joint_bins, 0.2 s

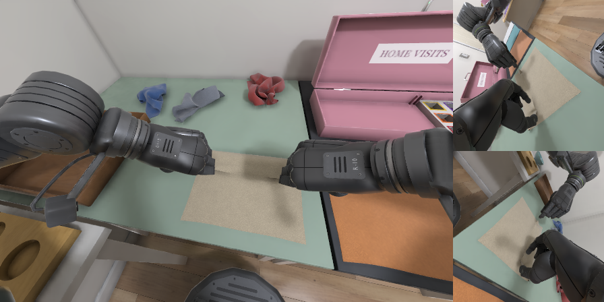R joints 123 55 -79 137 94 -59 -9, 416 -78 832, 37 0 -93, 0 100 0, 16, tips 15 25 124, 15 68 125, 6 43 74, -10 40 66, -21 39 59. L joints 121 66 -77 138 102 -60 -22, 415 131 834, 37 0 -93, 0 100 0, 16, tips 15 -25 124, 15 -69 125, 7 -44 74, -10 -41 66, -21 -39 60. Torso joints 75. Base. Head 12 32. Camera 260 18 1116, 59 17 -79, 19 -98 -7

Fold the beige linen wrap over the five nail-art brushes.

130 127 133 119 152 120 123 41 128 128 128 128 128 128 128 128 128 128 128 128 128 128 128 131 125 132 119 150 117 126 43 128 128 128 128 128 128 128 128 128 128 128 128 128 128 128 128 128 128 128 128 128
